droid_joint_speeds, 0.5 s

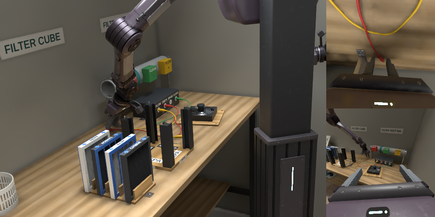R joints 12 79 -79 101 25 54 -145, 324 -209 1045, 33 94 -7, 93 -32 17, 110. L joints -16 53 -18 80 -12 -38 98, 381 529 831, 33 38 -87, -75 66 0, 32. Torso joints 930. Base. Camera -1189 544 1425, 93 -14 -33, -18 -98 -8

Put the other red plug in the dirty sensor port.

[0.00, 0.00, 0.00, 0.00, 0.00, 0.00, 0.00, 0.00, 0.12, -0.08, -0.06, -0.18, 0.03, 0.07, -0.08, 0.71, 0.000, 0.000, 0.000, 0.000]
